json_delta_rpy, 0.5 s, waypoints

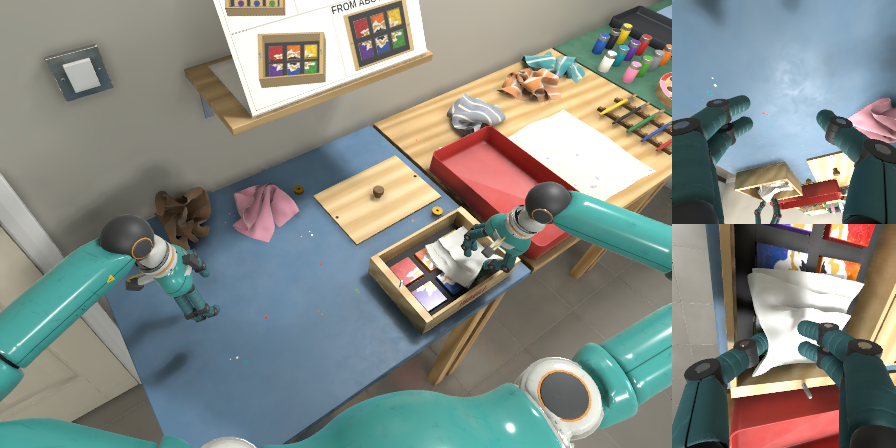R 438 -321 73, 23 13 -96, 83 49 27, 27, tips 0 -23 145, 12 21 147, -12 21 146. L 460 250 108, 12 -31 -94, 99 1 12, 63, tips 0 41 146, 12 -40 147, -12 -39 147. Base. Camera -17 142 862, 60 -18 -78, -24 -97 3

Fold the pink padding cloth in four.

{"right": {"position": {"x": -12.2, "y": -0.4, "z": 31.0}, "rotation": {"roll": -5.7, "pitch": 5.4, "yaw": 2.1}, "thumb": {"thumb_x": 0.0, "thumb_y": -0.4, "thumb_z": -0.1}, "index": {"index_x": 0.0, "index_y": -0.2, "index_z": 0.0}, "middle": {"middle_x": 0.0, "middle_y": 0.3, "middle_z": 0.2}}, "left": {"position": {"x": 0.0, "y": 0.1, "z": 0.0}, "thumb": {"thumb_x": 0.0, "thumb_y": 0.3, "thumb_z": 0.0}, "index": {"index_x": 0.0, "index_y": 0.0, "index_z": 0.1}, "middle": {"middle_x": 0.0, "middle_y": -0.9, "middle_z": 0.3}}}
